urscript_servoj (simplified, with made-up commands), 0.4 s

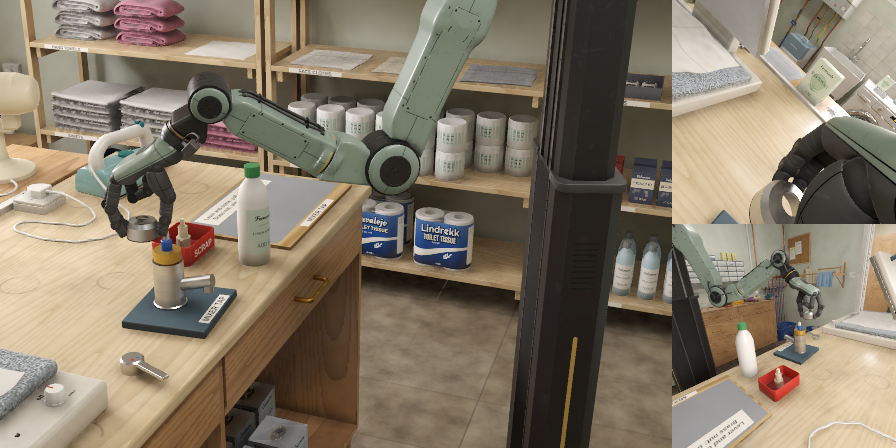R joints -15 17 104 -11 -84 16, 657 131 190, 1 0 -100, 100 -7 1, 47, tips 19 21 149, 31 87 150, 7 87 149, -14 52 67. Torso joints 803. Camera 305 1645 850, 1 -92 -40, -100 -1 1
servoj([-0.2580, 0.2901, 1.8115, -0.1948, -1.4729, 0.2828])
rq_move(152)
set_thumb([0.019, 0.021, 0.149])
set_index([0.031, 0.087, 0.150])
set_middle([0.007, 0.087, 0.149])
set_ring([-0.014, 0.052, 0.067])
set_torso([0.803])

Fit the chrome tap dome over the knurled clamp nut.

servoj([-0.1431, 0.2051, 1.9389, -0.0477, -1.4998, 0.0677])
rq_move(184)
set_thumb([0.024, 0.072, 0.130])
set_index([0.028, 0.060, 0.142])
set_middle([0.007, 0.062, 0.139])
